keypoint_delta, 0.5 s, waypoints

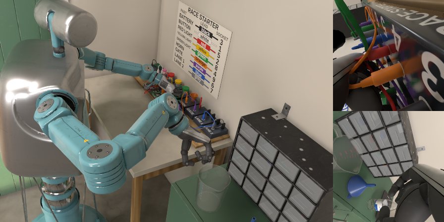R 163 697 707, 14 87 -48, 96 0 29, 12, tips 17 28 107, 17 66 108, 7 43 74. L 163 938 1521, 77 48 42, -49 4 87, 7, tips 17 -31 106, 18 -62 107, 6 -44 71. Base. Camera 994, 5 58 82, 100 -9 0

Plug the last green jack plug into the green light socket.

R500500500495500498504500501t500500500i500501500m500500500 L504489500493507504499508493t501505501i500497501m500500503 B500500500
